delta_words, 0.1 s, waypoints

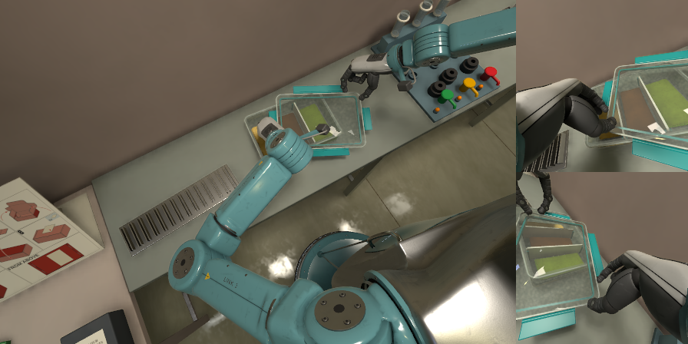R 231 704 480, -11 98 -15, -81 -1 59, 20, tips 14 19 125, 20 68 125, 5 40 64. L 20 705 337, 21 97 13, 65 -4 -75, 20, tips 22 -32 123, 20 -63 124, 4 -70 126. Base. Camera 786, -5 94 33, 100 5 0

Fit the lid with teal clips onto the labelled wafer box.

R left 64 up 2 away 13 ccw 13 tipleft 1 close 15t505507499i502502500m500500500 L left 19 near 24 ccw 12 tipright 1 open 8t494507502i502498500m500500500 B500499500
